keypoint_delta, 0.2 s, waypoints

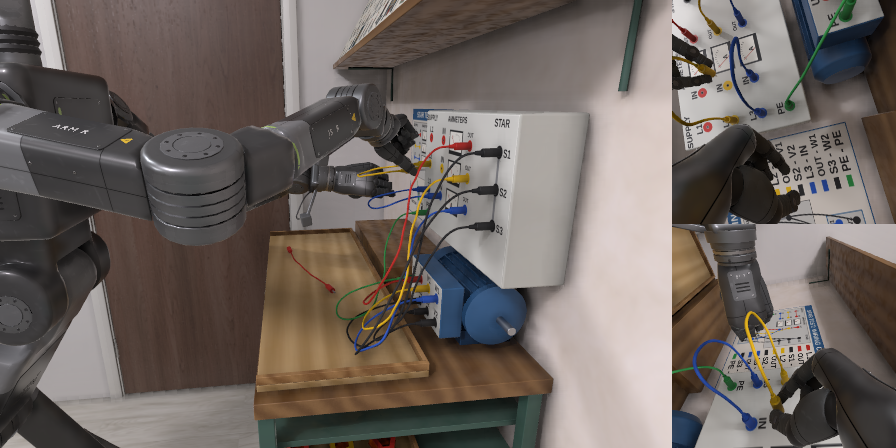R 145 118 807, 69 69 24, -5 -29 96, 1, tips 15 35 124, 16 57 126, 7 45 63, -10 43 56, -22 42 51. L 116 208 981, 70 34 63, -71 21 68, 10, tips 15 -29 124, 15 -65 126, 6 -44 74, -10 -41 66, -21 -39 59. Base. Camera 418, 0 28 96, 100 1 0

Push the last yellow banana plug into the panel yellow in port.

R517495501488509508487512499t502511497i502489496m500500500r500501500l501499501 L512508495494490509490492517t500500500i500500500m500500500l500500500 B500500500
